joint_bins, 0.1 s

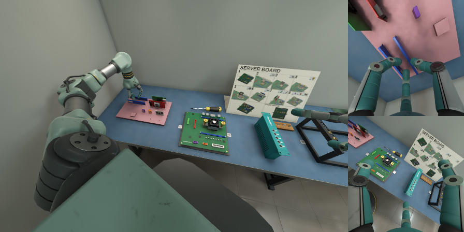R joints 78 47 -36 135 -133 106 -77, 456 -129 372, 60 53 -60, 60 -79 -11, 142, tips 0 -82 147, 71 41 147, -71 41 147. L joints 46 74 -38 70 115 -115 53, 415 637 73, 0 -1 -100, -91 -43 0, 24, tips 0 20 147, 17 -10 147, -17 -10 147. Torso joints 362. Base. Head 38 48. Camera 87 50 575, 52 41 -75, 61 -79 0

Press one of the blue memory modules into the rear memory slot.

128 128 128 128 128 128 128 255 128 128 128 128 128 128 128 128 128 128 128 128 128 128 128 128 43 128 128 128 128 128 128 128 128 128 128 128 128 128 128 128
